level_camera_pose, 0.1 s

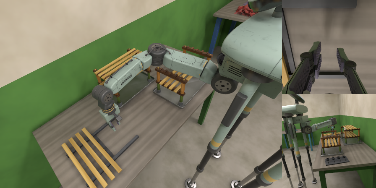R -213 715 455, 1 100 0, 70 0 71, 30. Base. Camera 1552, -7 73 68, 100 10 0
R447679364501600500570500571030 B500500500

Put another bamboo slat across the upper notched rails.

B493534500
